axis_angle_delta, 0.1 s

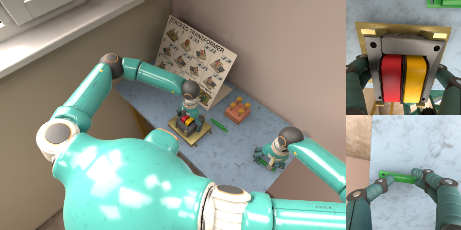R 321 -372 36, -1 5 -100, 16 99 5, 34, tips 0 -25 144, 12 22 145, -12 29 146. L 392 -22 48, 0 0 -100, -44 -90 0, 90, tips 0 55 146, 12 -52 147, -12 -52 147. Base. Camera -96 -183 916, 48 24 -84, 37 -93 -6

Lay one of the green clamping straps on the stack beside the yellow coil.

right position: 0.4 2.2 2.1; rotation: 0.00 -0.01 1.00 6.0; gripper: 1.8; thumb: 0.0 0.7 -0.2; index: 0.0 -0.3 0.0; middle: 0.0 -1.0 -0.2
left position: 0.1 0.2 2.4; rotation: 0.10 -0.85 0.52 0.1; gripper: 9.1; thumb: 0.0 0.0 0.0; index: 0.0 -0.2 0.0; middle: 0.0 -0.1 0.0
base: 0.0 0.0 0.0
